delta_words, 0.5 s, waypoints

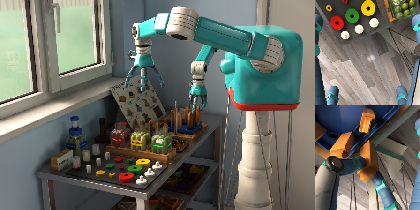R 204 591 2045, 0 100 1, 91 0 -41, 11, tips 0 -12 123, 76 0 121, 0 13 122, -76 0 122. L -58 363 1611, 0 100 0, 5 0 100, 126, tips 0 73 123, 73 0 123, 0 -73 123, -73 0 123. Base. Camera 732, 0 27 96, 100 1 0

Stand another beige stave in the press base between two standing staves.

R left 13 away 12 tipaway 0 close 11t500510495i500500500m500486493r500500500 L right 0 B500500500
